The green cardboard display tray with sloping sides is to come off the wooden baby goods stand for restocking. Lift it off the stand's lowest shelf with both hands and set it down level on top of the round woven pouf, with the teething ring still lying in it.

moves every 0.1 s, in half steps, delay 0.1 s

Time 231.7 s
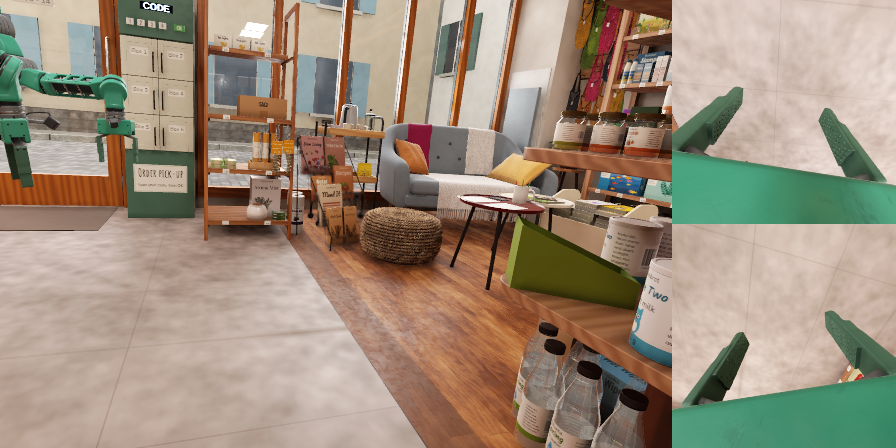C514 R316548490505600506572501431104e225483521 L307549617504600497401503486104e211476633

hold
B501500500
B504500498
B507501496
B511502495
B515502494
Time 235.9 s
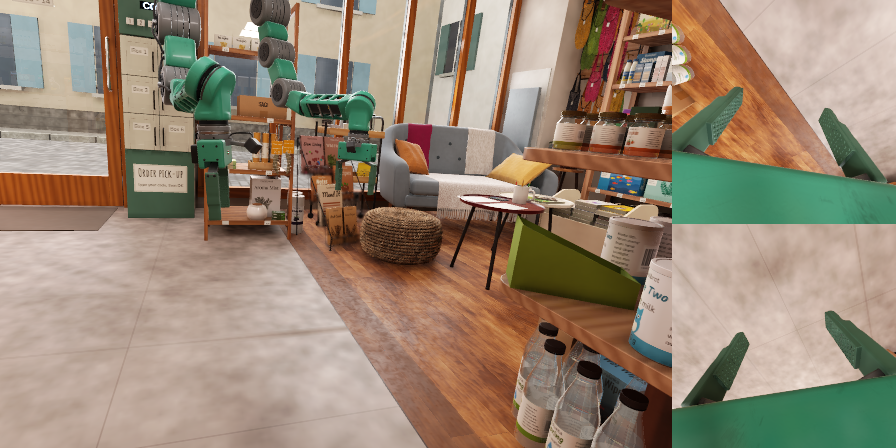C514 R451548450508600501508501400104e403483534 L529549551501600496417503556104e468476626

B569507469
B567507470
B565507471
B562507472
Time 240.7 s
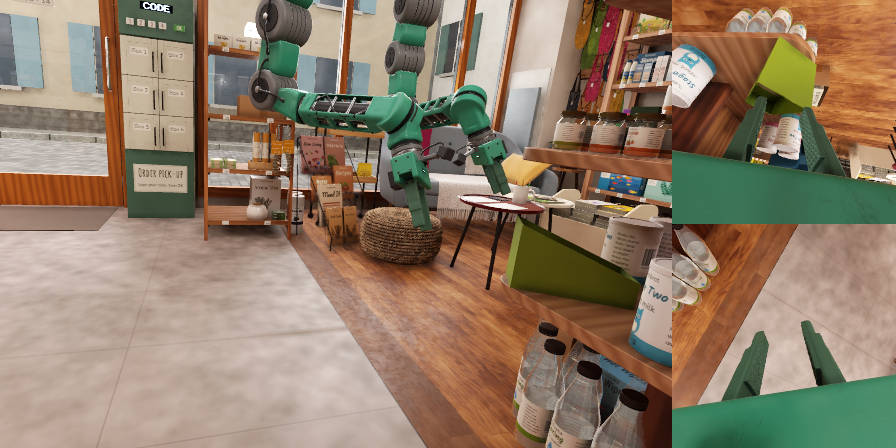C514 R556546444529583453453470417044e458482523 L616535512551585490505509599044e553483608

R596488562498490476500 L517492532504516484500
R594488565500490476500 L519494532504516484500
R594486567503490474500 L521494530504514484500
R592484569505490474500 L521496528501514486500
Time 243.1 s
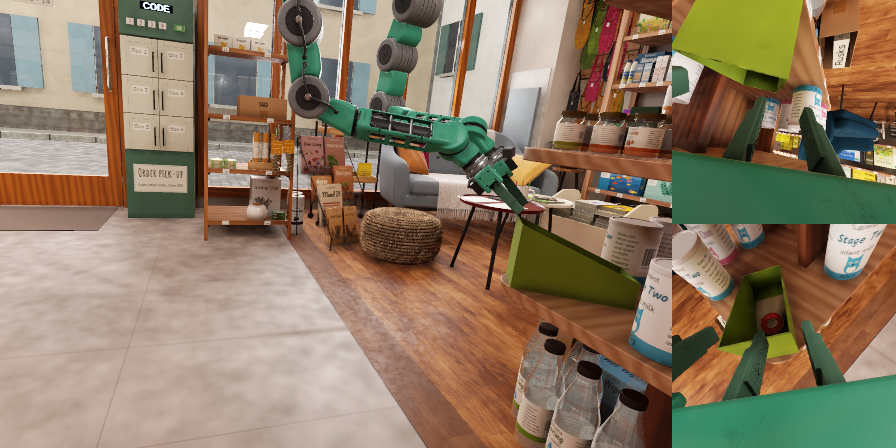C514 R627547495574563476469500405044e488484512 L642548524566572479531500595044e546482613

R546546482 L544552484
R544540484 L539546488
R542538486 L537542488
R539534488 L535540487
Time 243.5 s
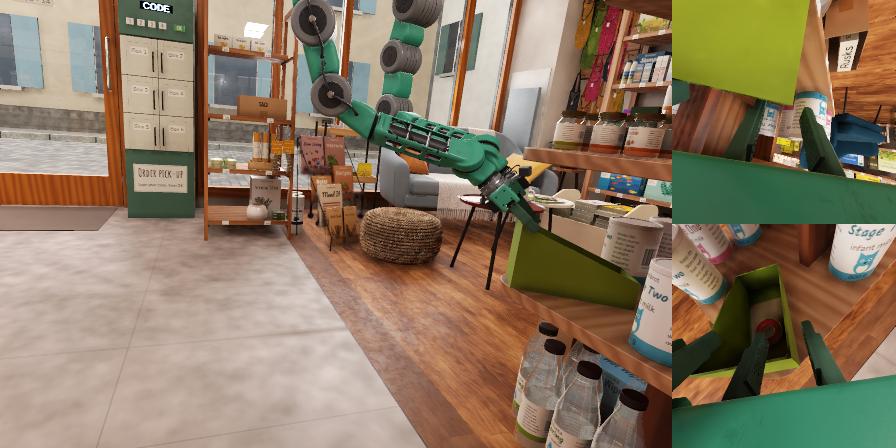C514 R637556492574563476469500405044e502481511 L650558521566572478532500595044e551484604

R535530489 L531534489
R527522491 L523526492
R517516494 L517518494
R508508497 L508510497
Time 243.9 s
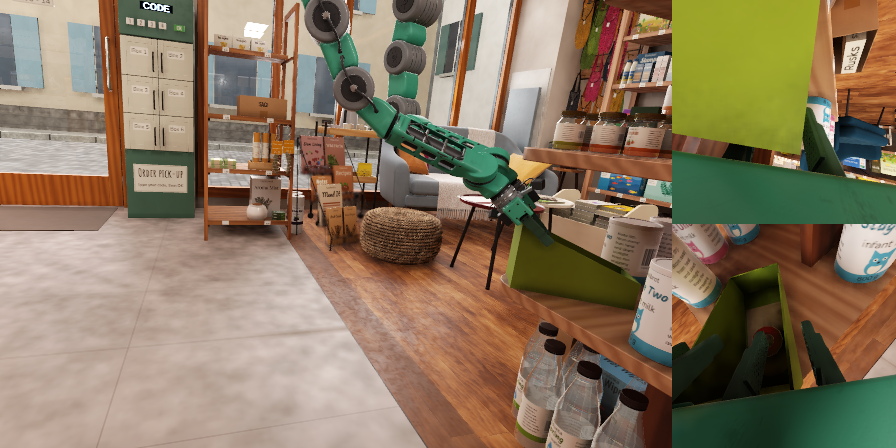C514 R643561490574563476469500405044e513476510 L656564519566572478532500595044e556485599

hold
hold
hold
R500500500
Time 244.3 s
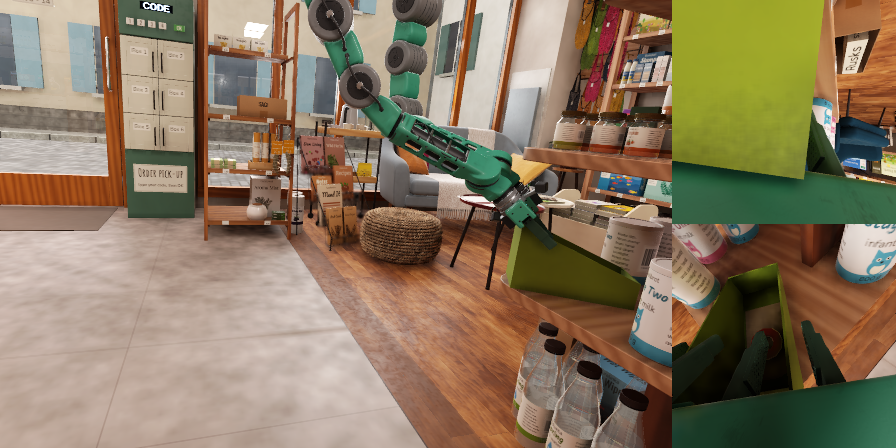C514 R643562490574563476469500405044e514476510 L656565519566572478532500595044e556485599

R500500500500500500460 L500500500500500500460
R500500500500500500460 L500500500500500500460
R500500500500500500460 L498500500500500500460
hold
L500500500500500500460
R500500500500500500464 L500500500500500500465
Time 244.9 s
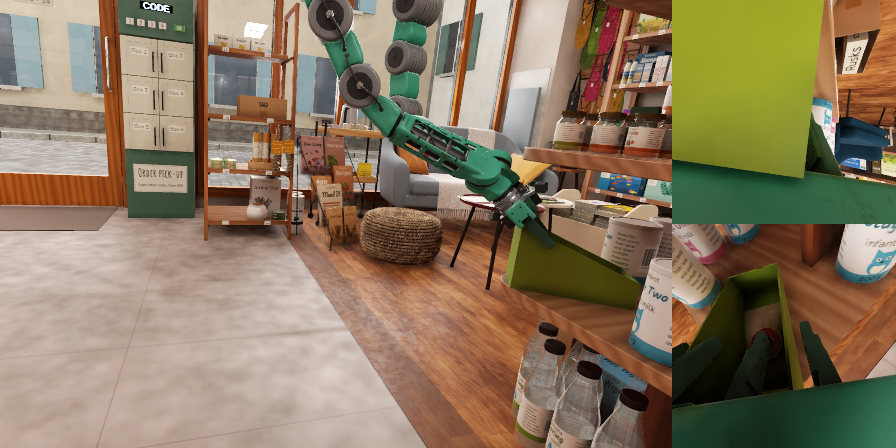C514 R643562490574563476469500405028e514476510 L656565519566572478532500595027e556485599

hold
hold
hold
hold
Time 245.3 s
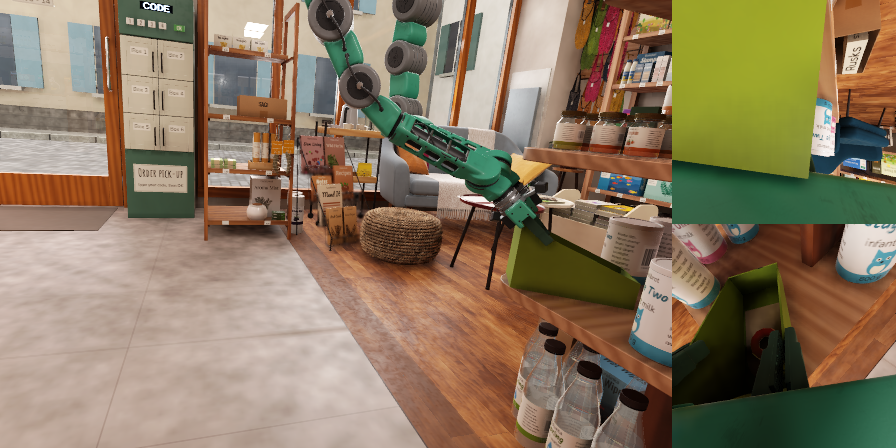C514 R643562490574563476469500405003e514476510 L656565519566572478532500595003e556485599

hold
hold
R500498502 L500500500
R491492505 L492494503
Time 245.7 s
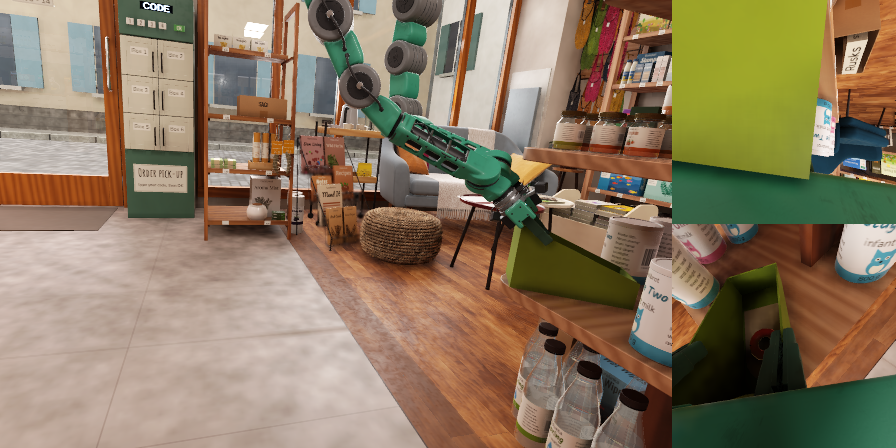C514 R643562490574563475468500405002e514476510 L656565519566572478532500595002e556485599

R481484510 L481484506
R464478517 L465478513500500500500
R450472521 L452474517
R437468526 L437468524
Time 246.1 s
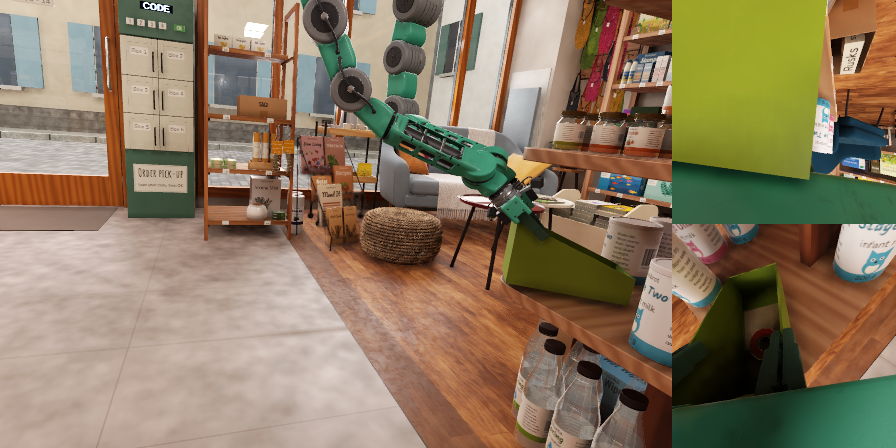C514 R638558492573563475468500405002e502481511 L651561521565572478532500595002e551484605

R429464529 L429464527
R420462532 L423462529
R418462532 L419462530
R418462534 L419462530
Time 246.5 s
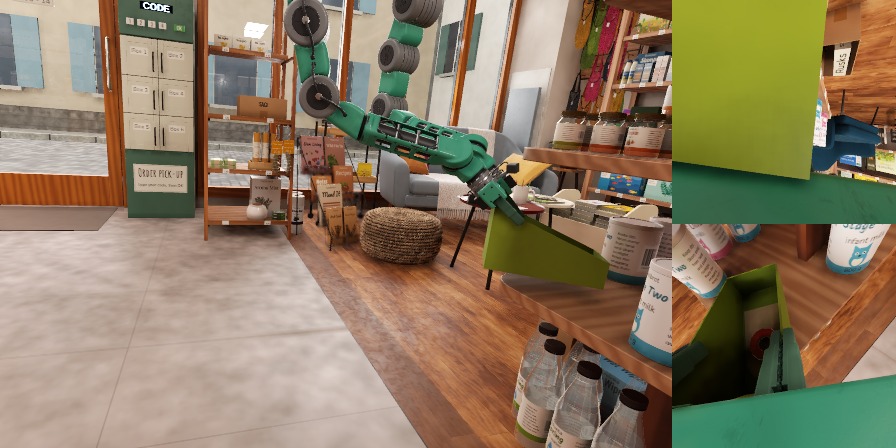C514 R622551498573563475468499405002e482485512 L635554527565572478532500595002e544481619

R420462532 L421462530
R427464531 L427464527
R435468528 L435468526
R450474521 L450476519
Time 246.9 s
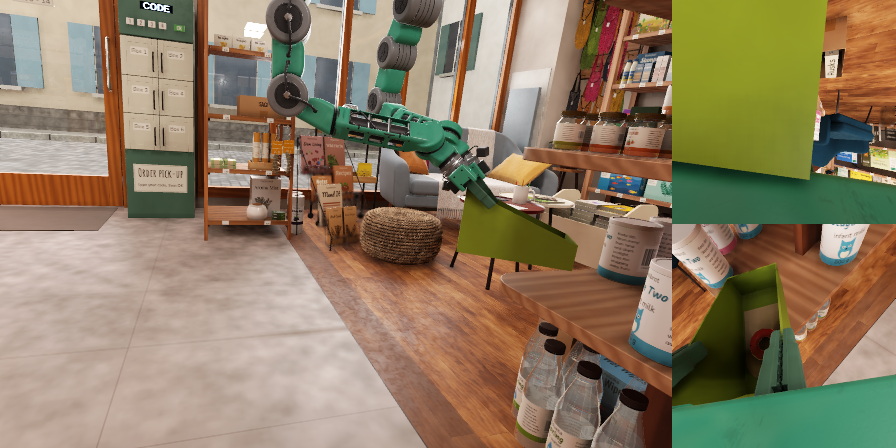C514 R605543504573563475468500405002e465484511 L618546533565572478532500595002e544475634

R464482515 L465482513
R481490508 L481490506
hold
L502500498
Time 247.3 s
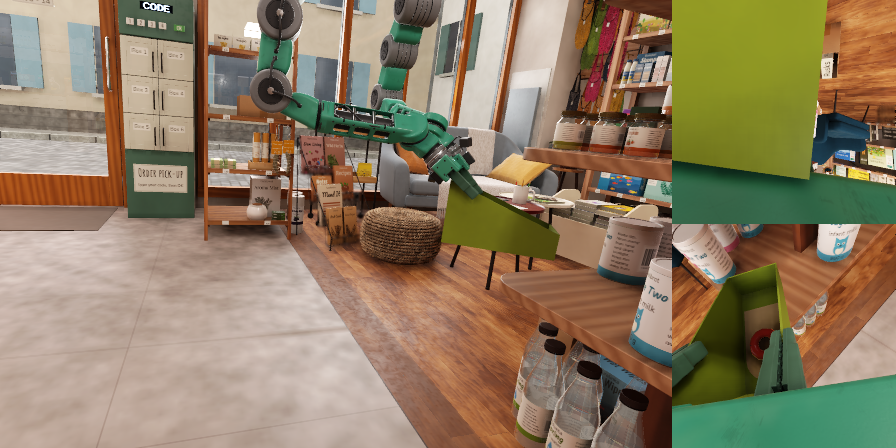C514 R598540507573563475468500405002e460483510 L611543536566572478532500595002e546473638

hold
hold
B497504503
B493510509
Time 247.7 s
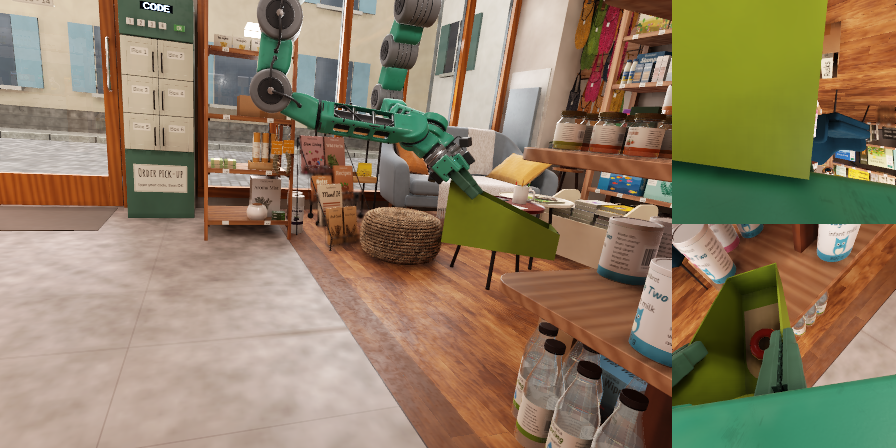C514 R599540507574563475468500405002e460483510 L612543536566572478532500595002e545473639

B487517517
B482524523
B477531529
B473537534
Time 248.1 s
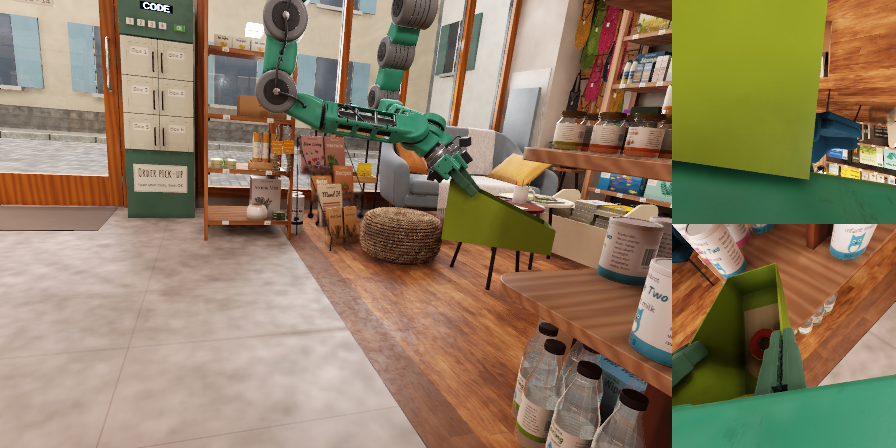C514 R602540521575563479474500404002e464483519 L614543551567572482526500596002e541473653

B469542539
B466545544
B463549547
B460552550
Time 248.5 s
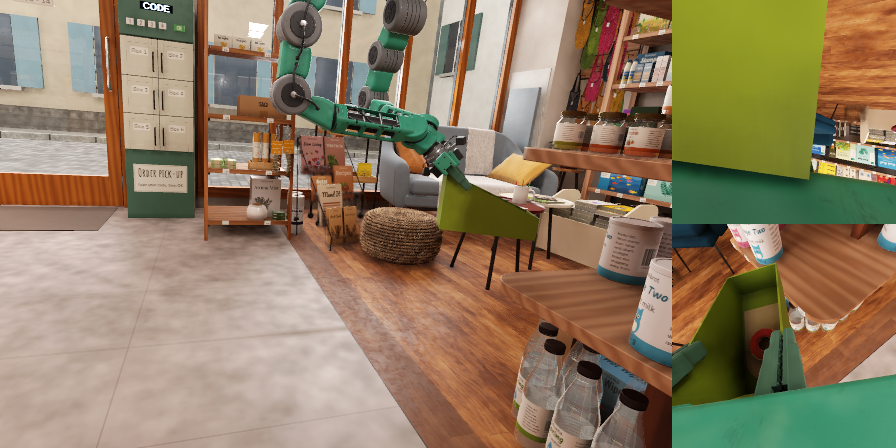C514 R609540561577563490488500401002e472483537 L616543592569572491512500599002e530473679

B458554552
B457555553
B457555553
B458555553
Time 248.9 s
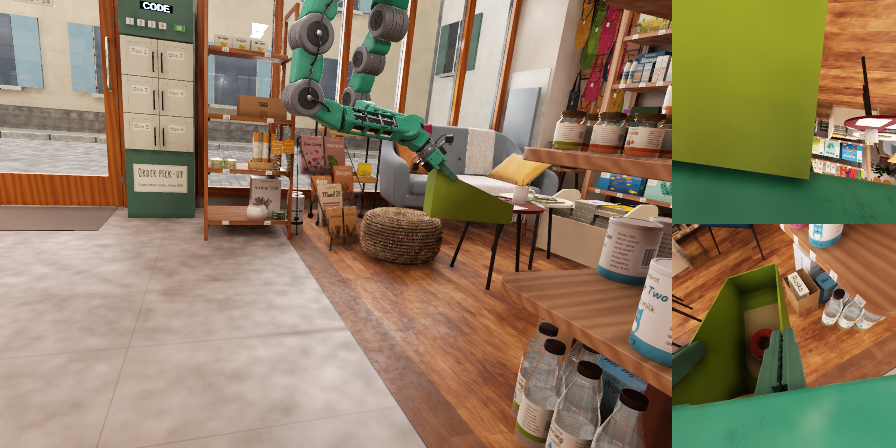C514 R609540600578563501502500400002e477483560 L611543632569572501498500600002e512473710

B460552550
B462549547
B464547545
B468542541
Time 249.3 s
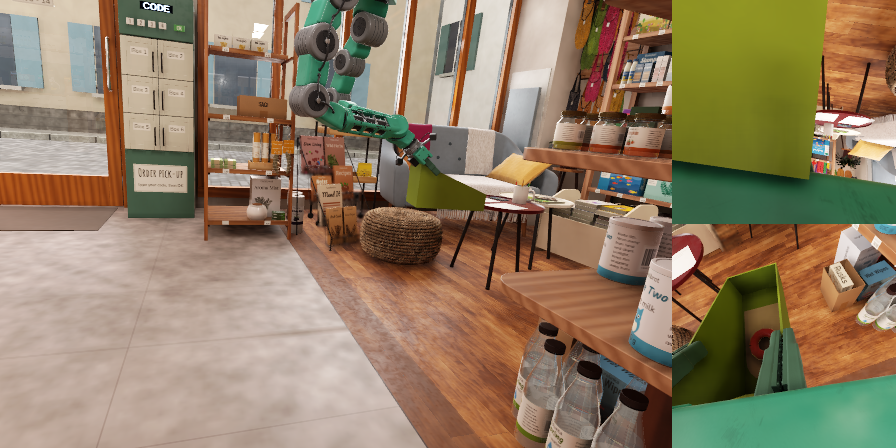C514 R603540642577563513517500401002e479483582 L601543674568572511483500599002e491473736

B472537536
B476532530
B481526524
B486519518
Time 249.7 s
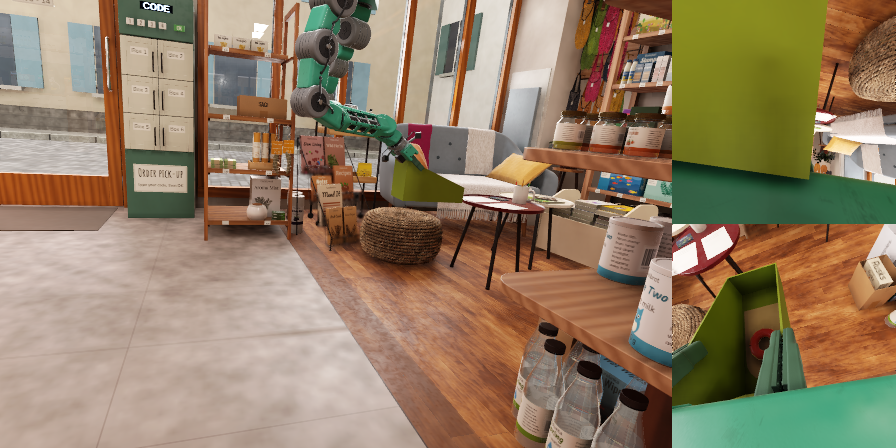C514 R595540670575563521527500404002e478483596 L589543702567572518473500596002e476473750

B492512512
B497506505
B498507505
B495516512
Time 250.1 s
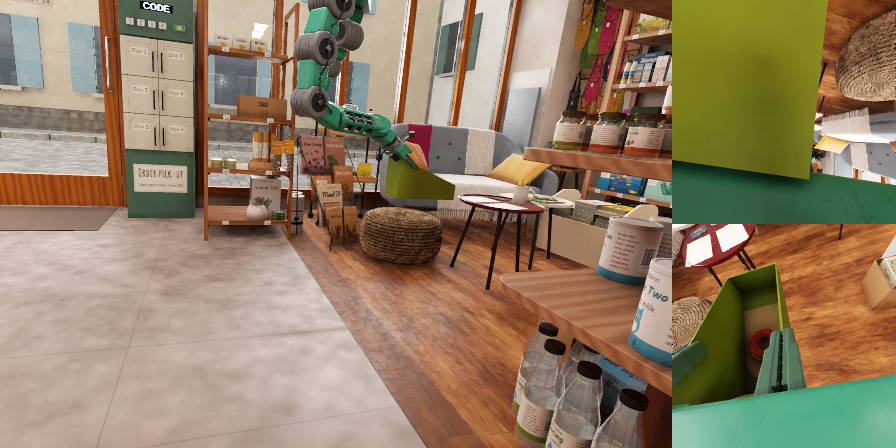C514 R592540678574563523530500405002e478483600 L586543710566572520470500595002e472473754

B491528522
B488541530
B485550536
B481556542
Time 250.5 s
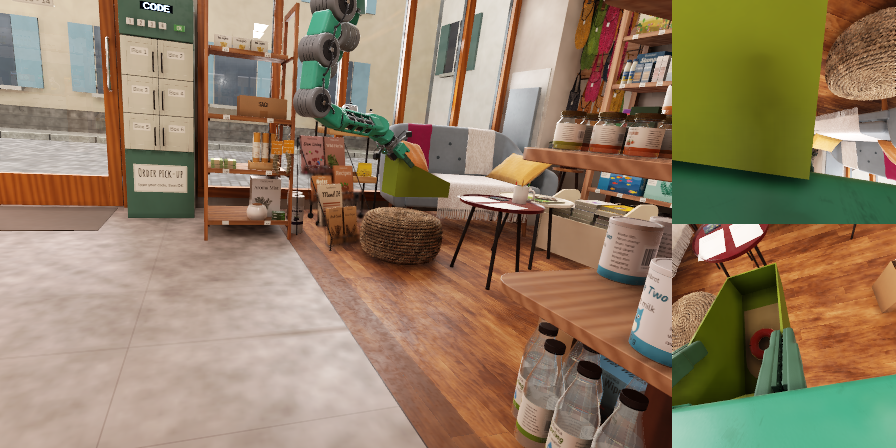C514 R589540699572563528537500407002e481483615 L580543729564572525463500593002e462473768

B479558545
B479560546
B481557543
B483552539
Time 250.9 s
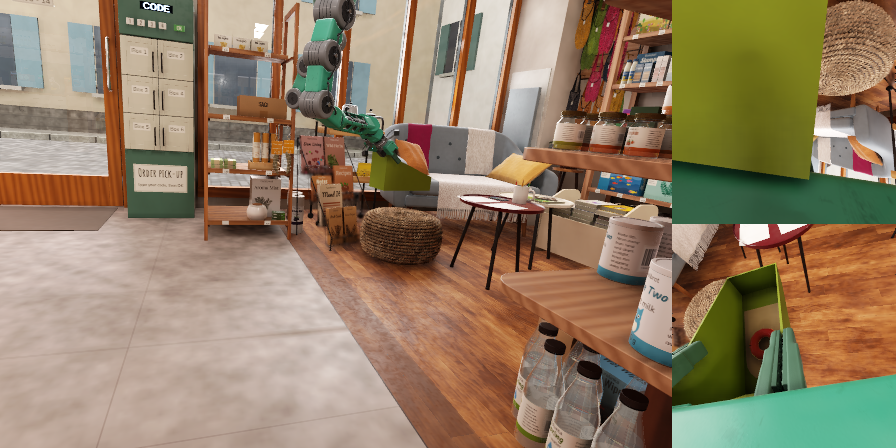C514 R577540738568563538549500413002e482483640 L565543767560572534451500587002e442473789

R502498496 B486544533
B490535526
B493523518
B497510508
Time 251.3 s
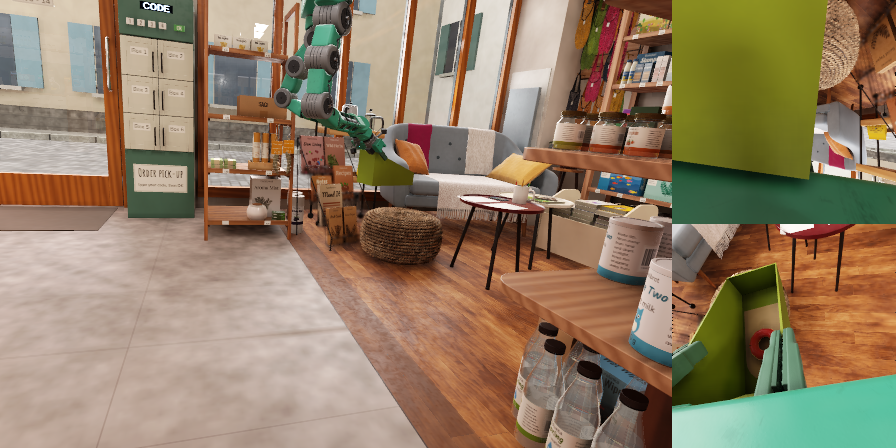C514 R567540764564563544557500418002e481483655 L552543792557572539443500582002e430473800

B500507505
B501514511
B501528521
B501541530
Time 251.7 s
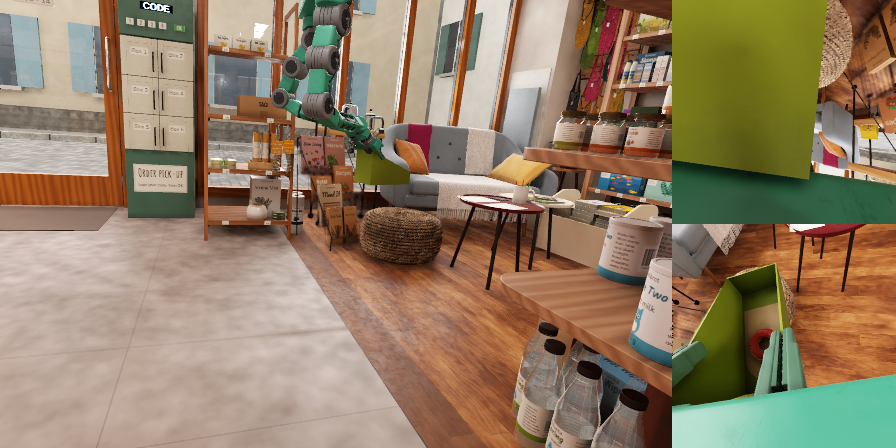C514 R566540769563563546559499420002e483483662 L550543797556572541441501580002e426473805

B498552537
B496559542
B497562544
B499562545
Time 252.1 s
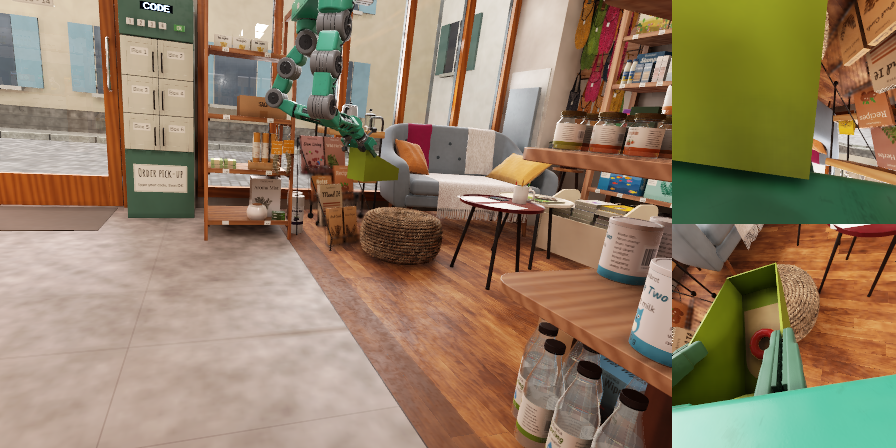C514 R554540803557563553568500427002e485483686 L535543829551572547432500573002e411473822

B500560544
B500555540
B500548535
B500538528
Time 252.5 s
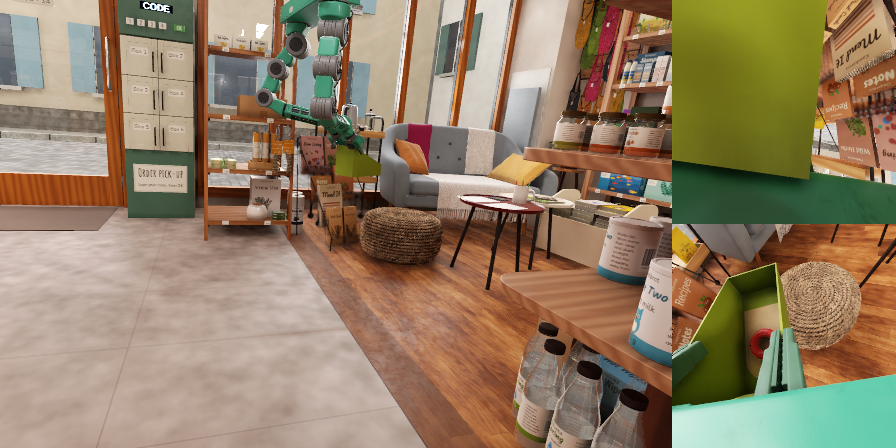C514 R539540838550563560577500436002e485483712 L516542861544572553423500564002e395473837

B500525518
B501512509
hold
hold
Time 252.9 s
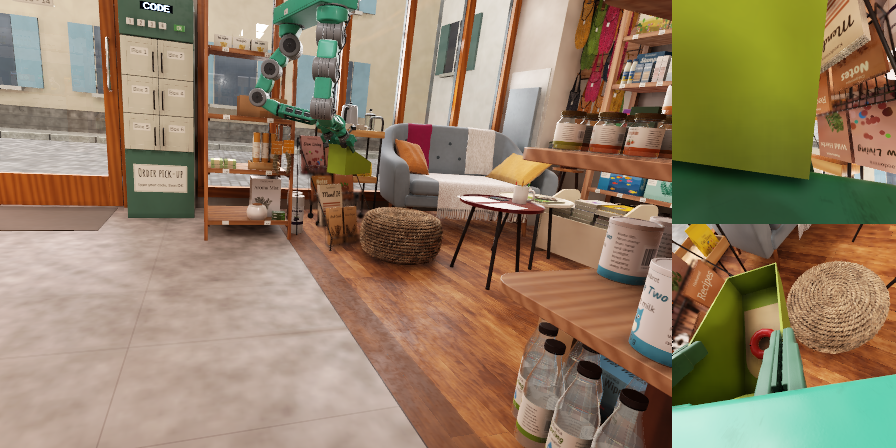C514 R531540850547563562580500440002e485483719 L508542872542572555420500560002e390473841

hold
hold
R496498504
hold
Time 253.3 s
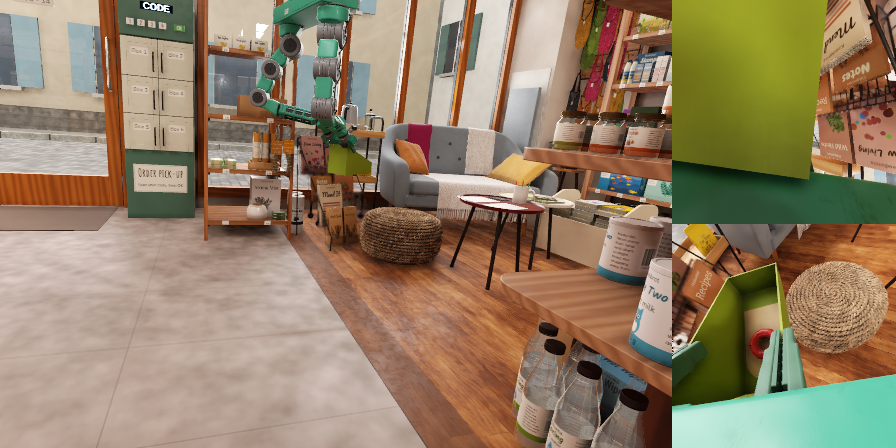C514 R532540849547563562580500440002e485483718 L508543871542572555420500560002e390473840

hold
R500500500 L500502500
R500508500e500508500 L500508500e500508500
R500518500e500520500 L500520500e500520500
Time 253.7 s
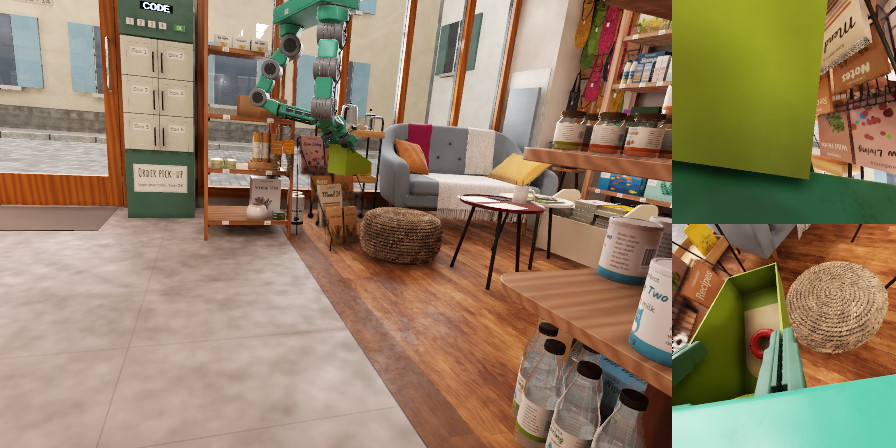C514 R532540849547563562580500440002e485484718 L508543871542572555420500560002e390473841

R500530500e500532500 L500532500e498532500
R500540500e500540500 L500542500e500540500
R498550500e500544500 L500550500e500544500
R500552500e500544500 L500552500e502544500
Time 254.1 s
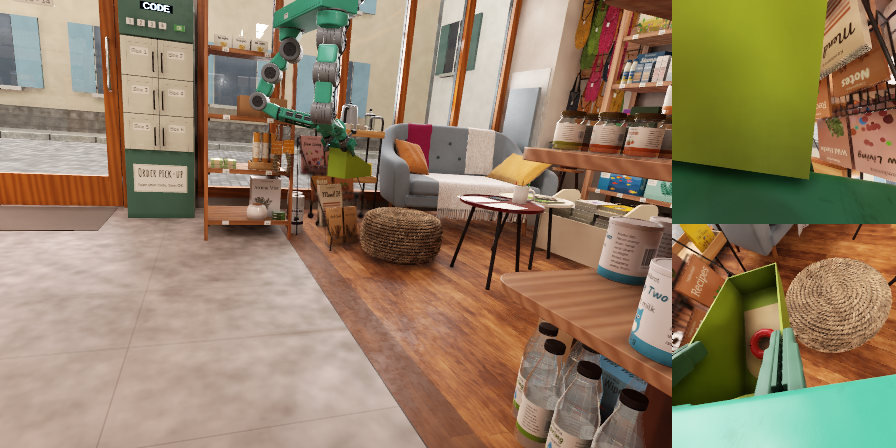C514 R532548849547563562580500440002e485491719 L508550871542572555420500560002e391482841

R500544500e500542500 L500546500e500542500
R500540500e500542500 L500542500e500542498
R500540500e500542500 L500542500e498542500
R500542500e500542500 L500544500e500542500
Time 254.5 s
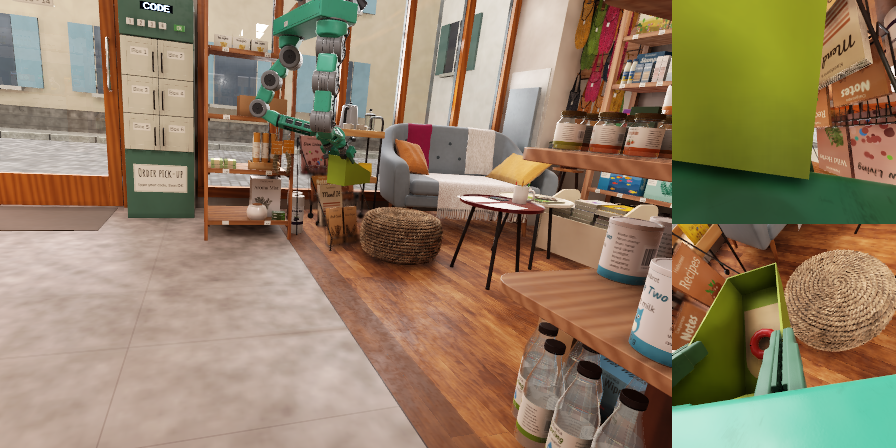C514 R532558849547563562580500440002e485501719 L508561871542572555420500560002e391491841

R500542500e500542500 L500542500e500542500
R500542500e500542500 L500544500e500542500
R500538500e500542500 L500540500e498542500
R498540500e500542500 L500542500e498542498
